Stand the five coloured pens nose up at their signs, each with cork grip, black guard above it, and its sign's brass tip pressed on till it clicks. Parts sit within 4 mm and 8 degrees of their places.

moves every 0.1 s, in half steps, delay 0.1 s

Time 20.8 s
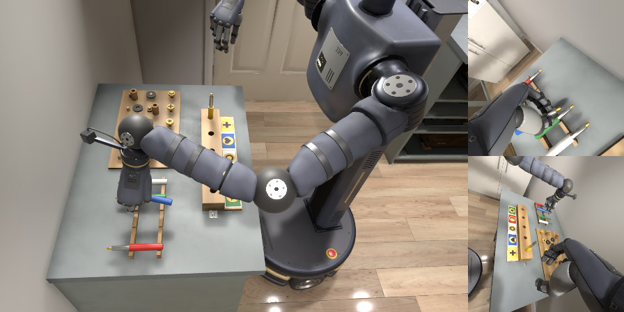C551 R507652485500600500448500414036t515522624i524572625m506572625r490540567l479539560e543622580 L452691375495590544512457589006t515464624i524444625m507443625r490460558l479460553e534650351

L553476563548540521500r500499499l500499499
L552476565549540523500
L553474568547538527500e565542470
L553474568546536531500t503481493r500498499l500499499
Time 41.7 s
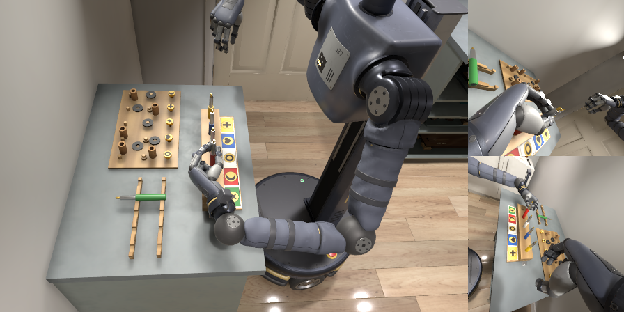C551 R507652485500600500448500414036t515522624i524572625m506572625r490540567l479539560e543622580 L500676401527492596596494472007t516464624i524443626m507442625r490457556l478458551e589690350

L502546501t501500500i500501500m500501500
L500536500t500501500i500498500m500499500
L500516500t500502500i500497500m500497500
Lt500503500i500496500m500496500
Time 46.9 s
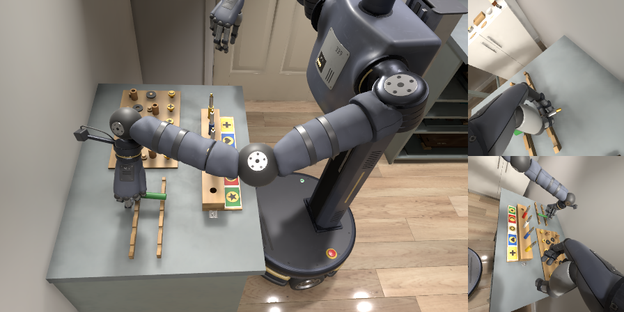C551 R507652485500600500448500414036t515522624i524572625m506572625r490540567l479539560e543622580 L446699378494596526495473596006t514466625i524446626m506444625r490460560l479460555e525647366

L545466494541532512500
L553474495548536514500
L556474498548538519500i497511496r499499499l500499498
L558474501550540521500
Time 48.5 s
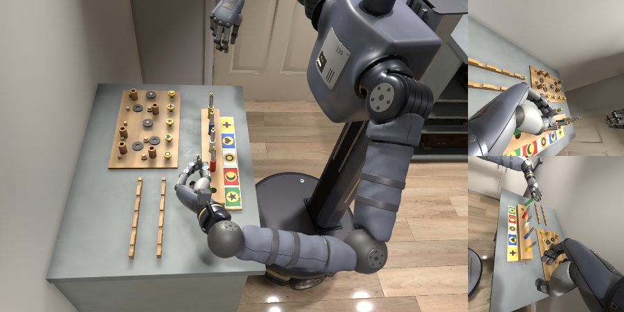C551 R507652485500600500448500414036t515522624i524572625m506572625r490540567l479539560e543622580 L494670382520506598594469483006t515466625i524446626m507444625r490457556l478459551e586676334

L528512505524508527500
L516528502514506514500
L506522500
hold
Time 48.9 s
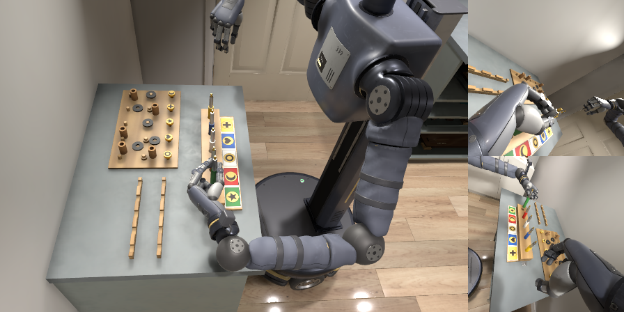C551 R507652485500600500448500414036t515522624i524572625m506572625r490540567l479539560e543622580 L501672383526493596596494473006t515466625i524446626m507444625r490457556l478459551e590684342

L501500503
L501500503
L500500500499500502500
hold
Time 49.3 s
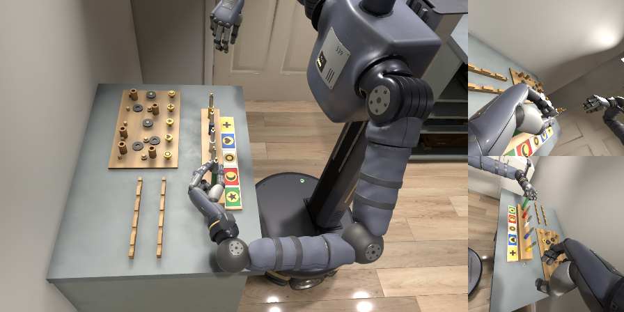C551 R507652485500600500448500414036t515522624i524572625m506572625r490540567l479539560e543622580 L501673383527493596596494473006t515466625i524446626m507444625r490457556l478459551e590685343

L497502501501500498500
L497506503
L497506501501500498500t505477491
L500504500
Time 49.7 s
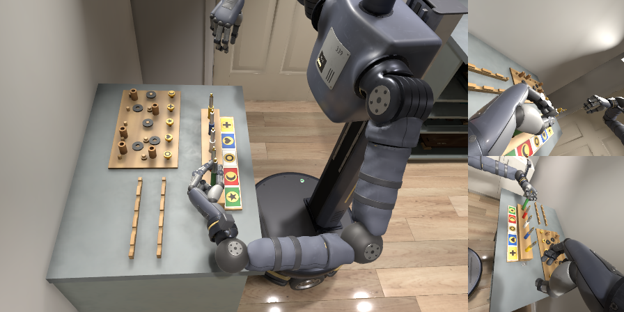C551 R507652485500600500448500414036t515522624i524572625m506572625r490540567l479539560e543622580 L501673383527493596596494473006t515466625i524446626m507444625r490457556l478459551e589685343

L500506500
L500508500
L500508500
L500510500
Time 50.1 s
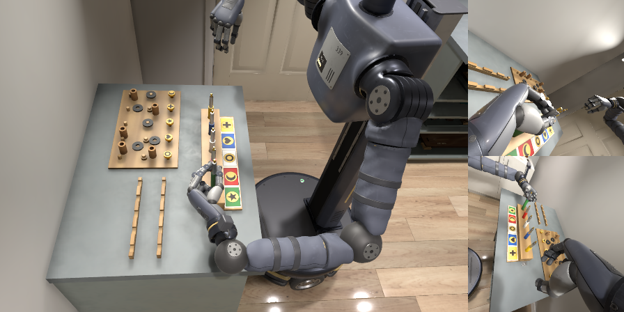C551 R507652485500600500448500414036t515522624i524572625m506572625r490540567l479539560e543622580 L501675383527492596596494473006t516466625i524445626m507444625r490457556l478459551e589685344

L502508501
hold
L500500500
hold
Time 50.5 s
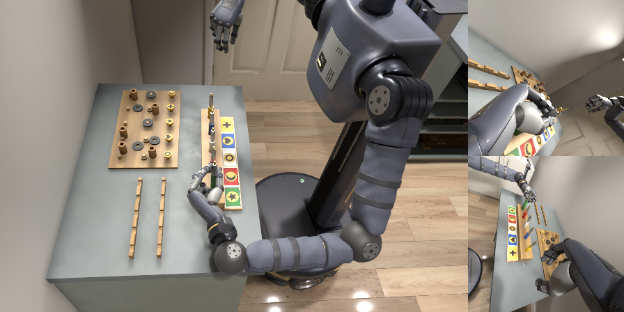C551 R507652485500600500448500414036t515522624i524572625m506572625r490540567l479539560e543622580 L501676383527492596596494473006t516466625i524445626m507444625r490457556l478459551e589686344

hold
R482508485500504500500 L500524500t502489497i499506498m499505498e501502498
R462518466500508500500 L500544500t499500500i500501500m500501500
R440530449500512500500 L498536499t500501500i500498500m500499500
R428534438500516500500 L498516499t501502500i499497500m500497500
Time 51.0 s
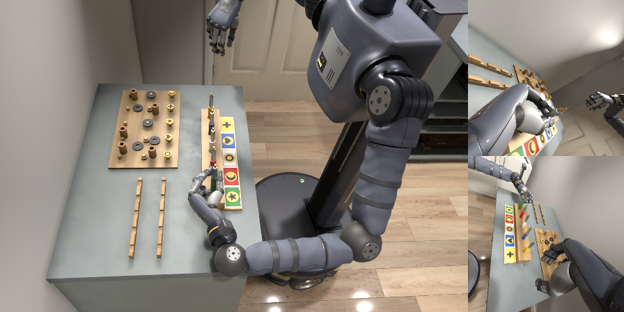C551 R503654482500600500446500416036t515522624i524572625m506572625r490540567l479539560e536625577 L501681383527493596596494473008t515467625i525445626m507444625r490457556l478459551e589686344

R425536434500518500500 L500506500t501503499i500496499m500496499
R425536434500518500500 Lt500507499i500490499m500492499r500501502l500501501
R425536434499520502500 Lt500508499i500487499m500490500r500502506l500502505
R425534434499520502500 L500498496t499505500i500490500r500501504l501502505
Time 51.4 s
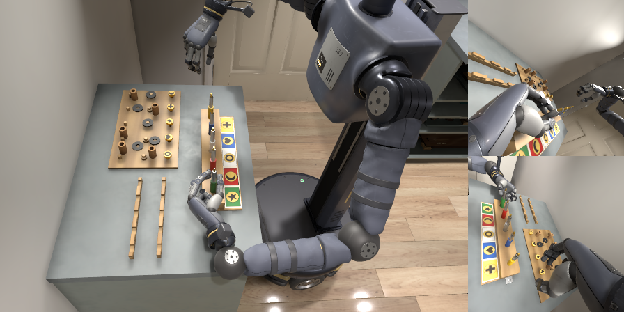C551 R487661467501600500436500423036t515522624i524572625m506572625r490540567l479539560e517634563 L501684383527492596596494473017t516471624i524440626m507439625r490458556l478459551e589687345

R425534434499518502500e448524424 L494496476i500496500r500501503l501502504
R425536434501518503500e454518426 L488486453m499498500r500501505l501500504
R425536434501518503500 L491462434497502501500
R423536433499518502500 L499440425493504506500r500500504l500500503
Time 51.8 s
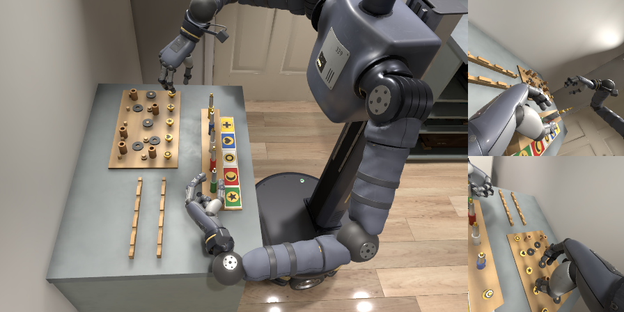C551 R470669453501600500425500433036t515522624i524572625m506572625r490540567l479539560e505640546 L499682378527492596596494473031t515476624i524430625m507431625r490460562l479461557e587685343

R423536433499520502500 L510434429483510515500
R425536434499520502500 L519442441471516525500
R422536435499518502500 L523456453463522535500
R422538435499518502500 L525468463459524540500
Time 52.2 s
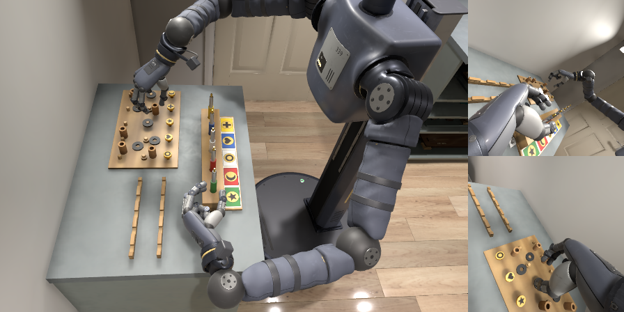C551 R453677438500600500417500445036t515522624i524572625m506572625r490540567l479539560e498644527 L501670363533508594594500466031t515476624i524430625m506430625r490460566l479461560e582676334

R424542436499518502500e486502409 L526476465456526541500
R431546441499516502500 L528476468456526541500
R451550460499512502500 L529476469456526541500e501456470
R474548479499508502500 L531478469456526541500e515446461
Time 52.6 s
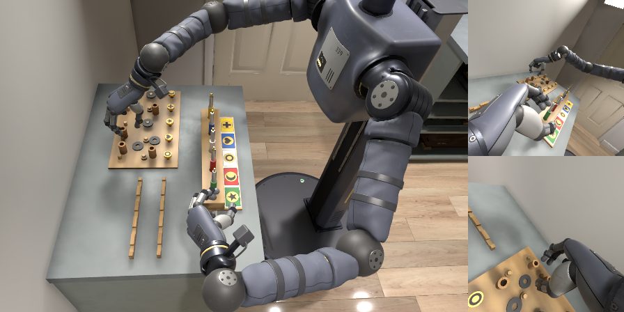C551 R437687424501600500410501456036t515522624i524572625m506572625r490540567l479539560e495645507 L507665354541549577584514447031t515476624i524430625m506430625r490460566l479461560e579666328

R487528495 L532478472456526541500e527438457
R497508501 L532476472456524541500e536440463
L532478472456524541500e536454473
L533482470456526541500e540462479
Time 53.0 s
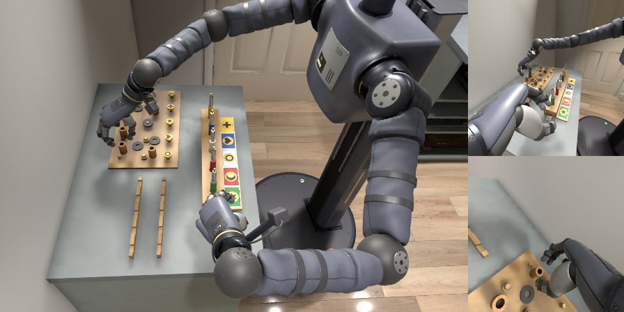C551 R433693421500600500409500459036t515522624i524572625m506572625r490540567l479539560e496647501 L514662346532583546566516427031t515476624i524430625m506430625r490460566l479461560e584654319

L533482470457526539500e546466481
L532482472458524537500
L525488480467518530500
L518492486477514521500
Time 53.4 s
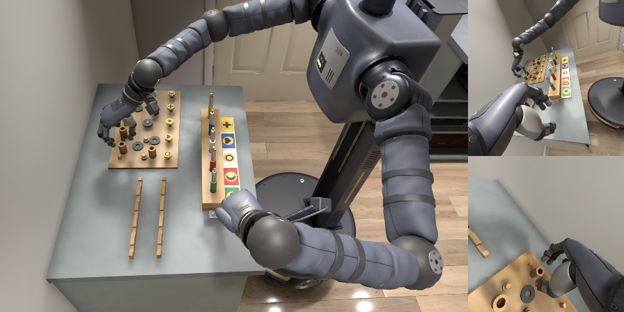C551 R434694421500600500409500459036t515522624i524572625m506572625r490540567l479539560e496648501 L520658338510599511547505412031t515476624i524430625m506430625r490460566l479461560e594646315

L509496493489508511500
R498502499 L503498499497502503500
hold
L500500500
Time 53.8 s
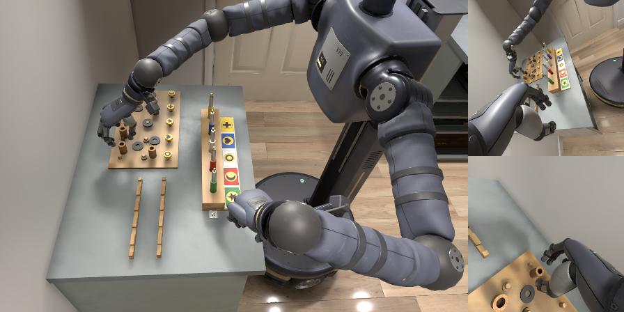C551 R433693421500600500409500459036t515522624i524572625m506572625r490540567l479539560e496647501 L522657336500600499541500409031t515476624i524430625m506430625r490460566l479461560e599643314

R502502501t500504500i500496500m500496500
R499518502t500511500i500489500m500489500
R499534504t500507499i499497499m500497499r500500499l500500499
R499530502t500502500i500498500m500498500
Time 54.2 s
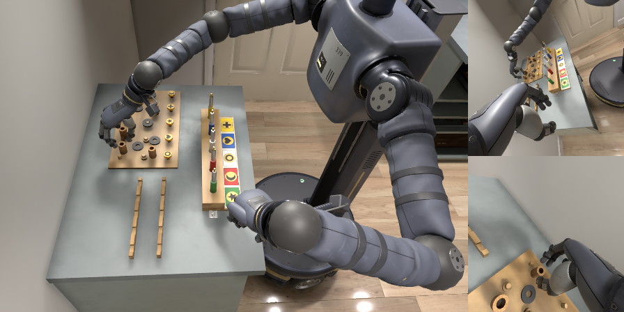C551 R433696421500600500409500459022t515528624i524565626m506566626r490540567l479539560e496648501 L523657336500600499541500409031t515476624i524430625m506430625r490460566l479461560e599643314

R500518500t500503500i500496500m500496500
Rt500502500i500497500m500496500
Rt500504500i500496500m500496500
Rt501509498i499496499m500496499r500500499
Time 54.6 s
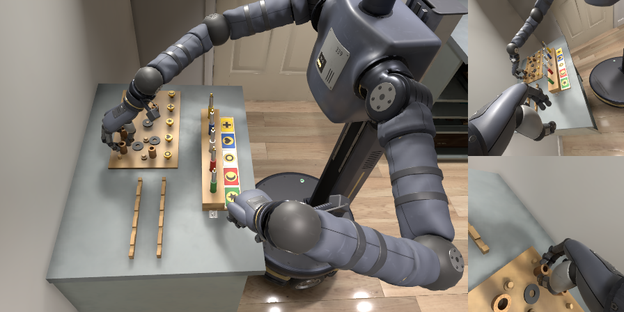C551 R433700421500600500409500459018t515530624i524563625m506563625r490540566l478539559e497650501 L522657336500600500541500409031t515476624i524430625m506430625r490460566l479461560e599643314

R500500500t502518494i499491497m500492496r500500497l501500497
Rt502523491i498488496m500489495
Rt502520492i498490496r500500497
Rt502520492i498489496m499489495r500500497l501501498
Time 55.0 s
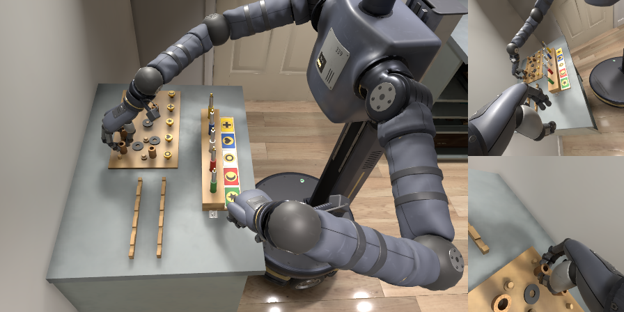C551 R433700421500600500409500459013t515534624i524561625m506562625r490540563l479539557e497650501 L522657336500600500541500409031t515476624i524430625m506430625r490460566l479461560e599643314

R500496500l501501498
R500474500t502520493r500500497l500501498
R503448499
R516428493t502519493m500490496r500501497l500500498
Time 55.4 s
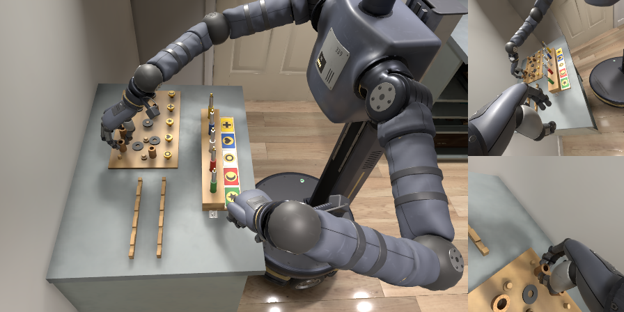C551 R433696421500600500409500459012t515534623i524561625m505561625r490540560l479540554e497650501 L522657336500600500541500409031t515476624i524430625m506430625r490460566l479461560e599643314

R532418484l500501498e490464505
R557428471t502517494i498490497m500491497e492470499
R578450460r499501499l500501498e495482490
R586462454t502516495m500493497
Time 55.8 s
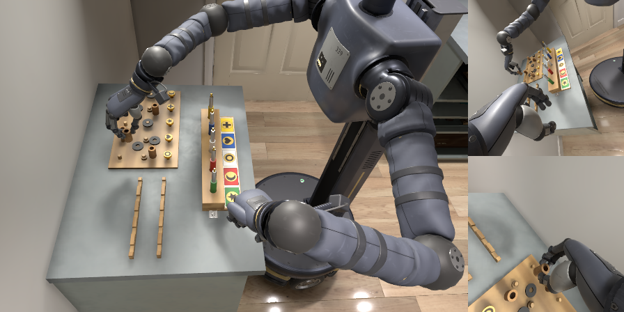C551 R443680416500600500409499459012t515534623i524562625m505560625r490541557l478541552e495643502 L522657336500600500541500409031t515476624i524430625m506430625r490460566l479461560e599643314

R586462454t501514495i498491497m501494497r500501499
R586464454t501513496r500501499
R586462454t501512497i498492498m501495498
R587462452r500501499
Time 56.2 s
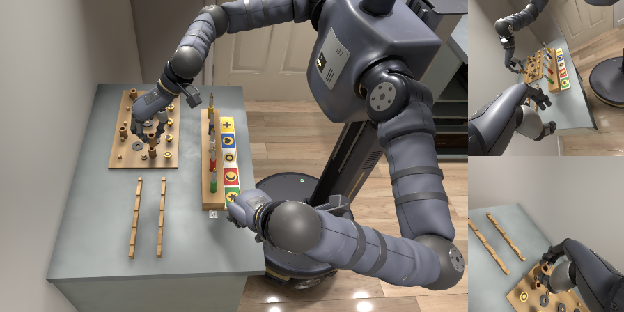C551 R462672406500600500409499459013t515533624i524561625m506561625r490542556l478542551e494641496 L522657336500600500541500409031t515476624i524430625m506430625r490460566l479461560e599643314

R587464452i499493498
R587466452t502510497i499494498m500496498e507480445
R588468451t501504499i499497499m500498499e509472439
R591478449t501503499m500499499r500500501l500500501e508460445
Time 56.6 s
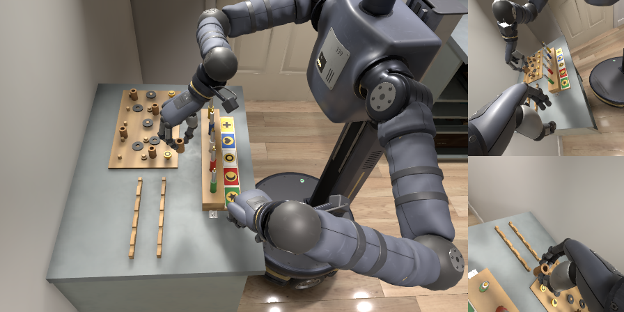C551 R482664395500600500409499459013t515533624i524561625m506561625r490543556l478542551e496638485 L522657336500600500541500409031t515476624i524430625m506430625r490460566l479461560e599643314

R590488451t501503499i499497499r500500502l500499502e508440445
R575496461t501504499r500499502e508440458
R554500472t501508498i499495499m500497500e509448467
R527502487t502513496i499493498m500495499e505468483
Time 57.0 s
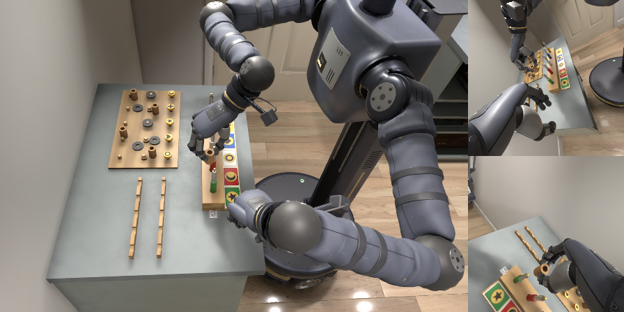C551 R500662385499600500409499459015t515532624i524562625m506561625r490542558l478541552e498627473 L523657335500600500541500409031t515476624i524430625m506430625r490460566l479461560e599643314

R507500498t502514496i498492497m500495498r499501499l501501499 Le502502501
Rt502511497i498493498
R499500502t501509497i499495498m500497498r500501498l500501499
Rm500497499
